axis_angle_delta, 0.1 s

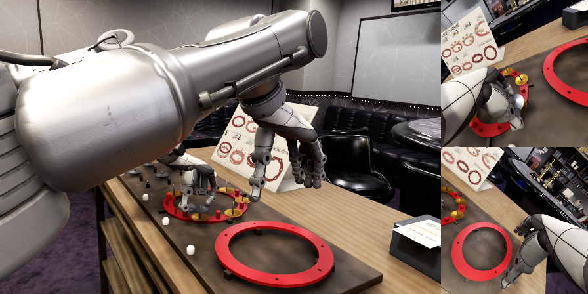R 602 -385 191, 0 0 -100, 98 17 0, 104, tips 9 -10 133, 25 112 135, 7 113 135, -11 113 131. L 570 -137 52, 5 -13 -99, -94 -34 0, 19, tips 16 -26 122, 17 -75 124, 7 -48 71, -11 -45 63. Camera 283 -794 376, 44 87 -24, 89 -45 3

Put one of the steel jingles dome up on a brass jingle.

right position: 0.0 0.0 0.0
left position: -0.1 0.0 -0.6; gripper: 0.4; thumb: 0.0 -0.5 -0.1; index: 0.0 0.4 -0.1; middle: 0.0 0.0 -0.1; ring: 0.0 0.0 0.0
